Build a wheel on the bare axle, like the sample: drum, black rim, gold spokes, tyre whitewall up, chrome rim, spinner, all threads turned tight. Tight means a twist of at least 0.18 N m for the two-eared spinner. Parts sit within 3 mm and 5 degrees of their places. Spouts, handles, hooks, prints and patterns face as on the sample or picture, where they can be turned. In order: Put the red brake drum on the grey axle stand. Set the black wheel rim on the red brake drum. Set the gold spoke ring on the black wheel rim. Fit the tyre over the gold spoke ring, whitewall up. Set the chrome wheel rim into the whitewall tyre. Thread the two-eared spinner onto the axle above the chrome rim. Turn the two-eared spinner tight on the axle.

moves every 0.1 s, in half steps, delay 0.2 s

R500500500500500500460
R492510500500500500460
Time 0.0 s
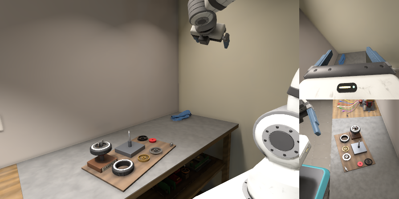C510 R565474432546529584579530446110e591440308

R477528502498498500460
R458552506494492501460
R443572510490486500460
R433584510486480501467
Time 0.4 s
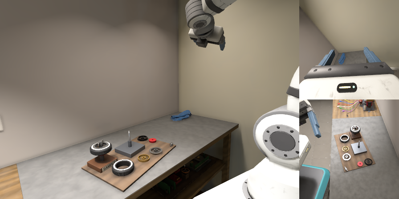C510 R561479433544531584580529447085e590438311

R429588511482476501500
R429590511480474500500
R427590511478472498500
R427590511478468498500
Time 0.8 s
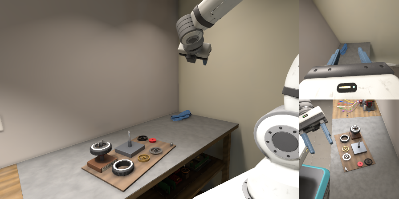C510 R547497435531541586587524457052e585436319

R429588509478466498500
R431588507476466496500
R431586509477466494500
R431586509479466494500
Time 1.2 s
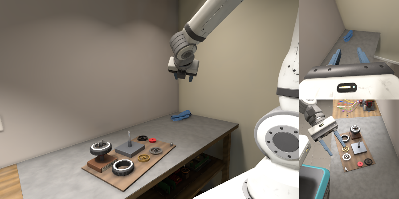C510 R531517437511555583596515477052e577435328

R431586509479466494500
R431588509479466492500
R431588511479466490500
R431590509481468490500
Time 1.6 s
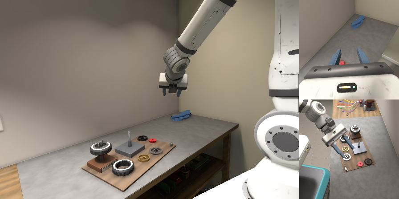C510 R518533439498565576600508496052e567435340

R429590509483470491500
R433586510485472491500
R439580509487476493500
R452566505491482494500
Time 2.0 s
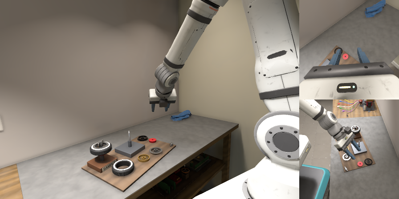C510 R503553442487575565598501518052e553439355

R467550504494488497500
R482528501496492497500
R494510501
hold
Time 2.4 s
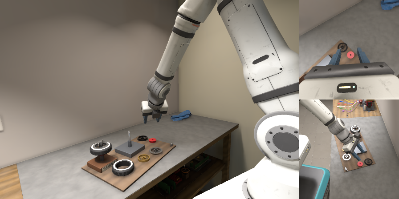C510 R497563443484578560597500526052e545444363

hold
R504520503
R505542505
R505560505
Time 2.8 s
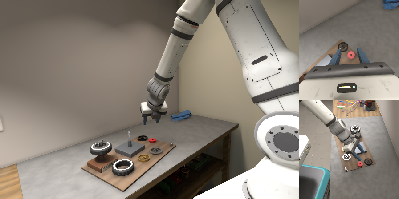C510 R497565443484578560597500526052e545444364

R503562505
R502564502
R500564500
R500554500
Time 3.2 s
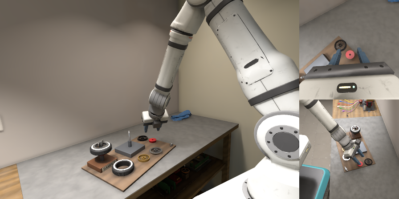C510 R498576444484578560597500526052e538450373

R500540500
R500522500
hold
hold
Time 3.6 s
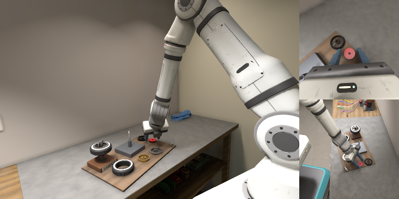C510 R498585444484578560597500526052e533455378

hold
R500500500500500502481
hold
hold
hold
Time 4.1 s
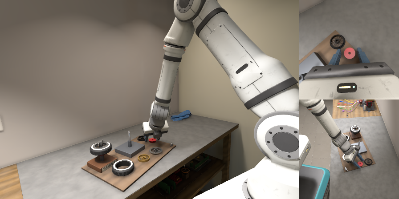C510 R498585444483578560597500526052e533455378

hold
R502498500500500500494
hold
R500500500
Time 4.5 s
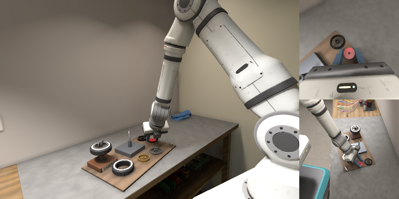C510 R498585444483578560597501526036e533455378

hold
hold
hold
R495480495
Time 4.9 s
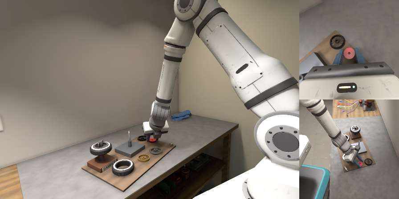C510 R498585444483578560597501526036e533455378

R488458488
R474436475
R462426464
R447422456
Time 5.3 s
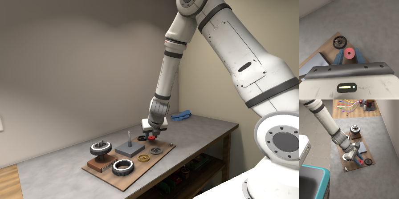C510 R495578441483578560597501526036e536451372

R442426450
R437434447
R437442445
R443460449
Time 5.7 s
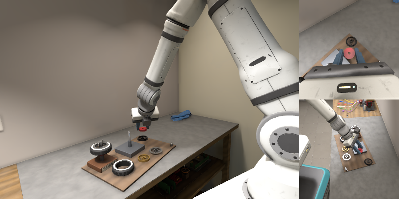C510 R482562430483578560597500526036e539444360

R451480456
R466504473
R480518486
R493518495
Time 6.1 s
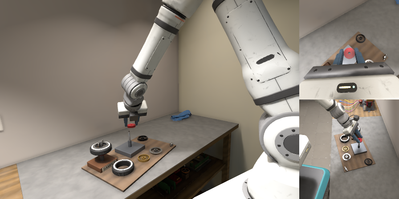C510 R473558423483578560597501526035e537444354

hold
R502500498500500500507
hold
hold
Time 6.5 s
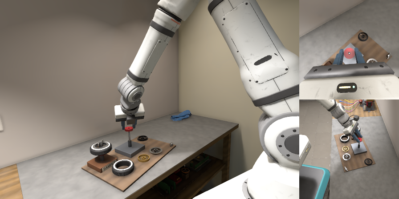C510 R473560422483578560597500526035e536444355

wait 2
R498504502
R498508502
R498516502
R500522500
R500526500
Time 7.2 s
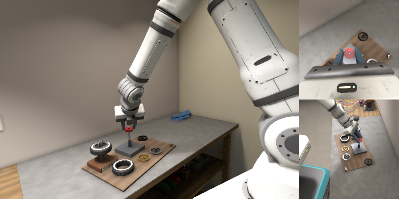C510 R472561422483578560597500526035e534445356

R500528500
R500528500
R500528500
R500524500
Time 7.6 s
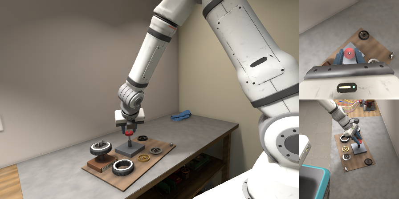C510 R472567422483578560597500526035e531447358

R500522500
R500516500
R500512500
hold
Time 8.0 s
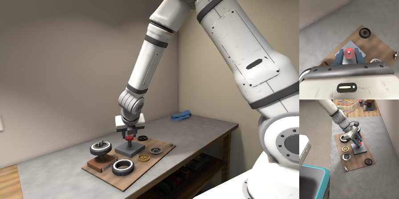C510 R472572422483578560597501526035e528450360

hold
hold
R500500500500500500529
hold
hold
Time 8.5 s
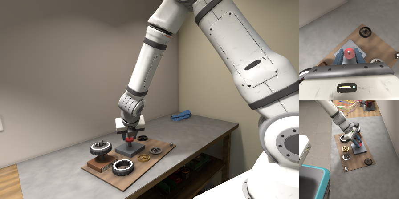C510 R472573422483578560597500526035e527450360

hold
hold
hold
hold
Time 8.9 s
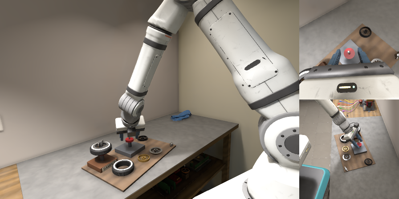C510 R472573422483578560597500526063e527450360

hold
R502488502
R504472509500502500500
R513464529502506500500
R524474557502508500500
